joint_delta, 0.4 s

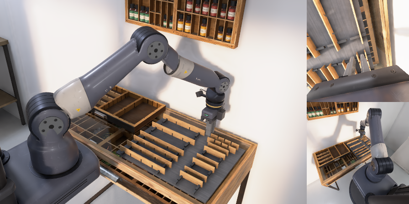R joints 28 66 51 0 63 -117, 595 -283 64, 0 0 -100, 100 -1 0, 17. Torso joints 506. Base. Camera -343 -670 780, 70 50 -51, 60 -80 3

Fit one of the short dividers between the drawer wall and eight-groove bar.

R542541422498536459500 B500500500
